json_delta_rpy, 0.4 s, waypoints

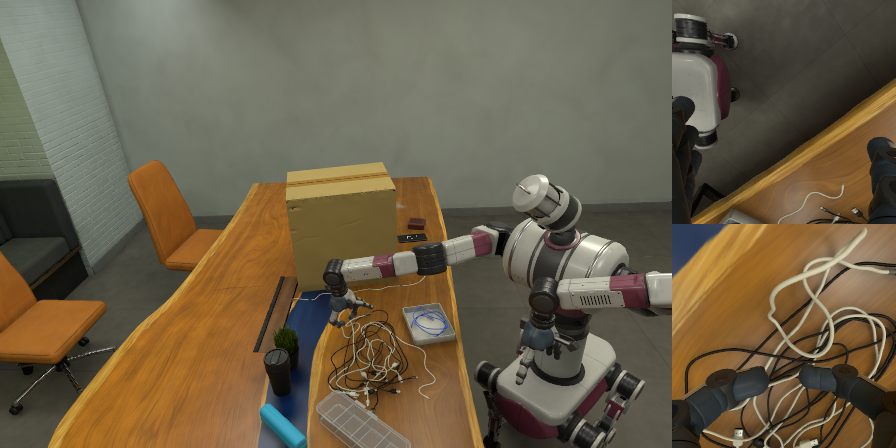R 647 -497 848, -14 0 -99, -99 2 14, 20, tips 0 -20 129, 23 102 129, 0 18 131, -23 102 129. L 482 121 967, -1 0 -100, 100 0 -1, 126, tips 0 76 145, 23 -74 147, 0 -74 147, -23 -74 147. Camera 1423 537 1915, -53 -71 -46, -77 63 -8

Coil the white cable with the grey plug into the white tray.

{"right": {"position": {"x": 20.1, "y": 47.7, "z": -21.1}, "rotation": {"roll": 0.2, "pitch": 0.1, "yaw": -32.3}, "thumb": {"thumb_x": 0.0, "thumb_y": -0.5, "thumb_z": -0.2}, "index": {"index_x": 0.0, "index_y": -0.3, "index_z": 0.5}, "middle": {"middle_x": 0.0, "middle_y": 0.0, "middle_z": 0.1}, "ring": {"ring_x": 0.0, "ring_y": -0.3, "ring_z": 0.5}}, "left": {"position": {"x": 0.1, "y": -0.3, "z": 0.0}}}
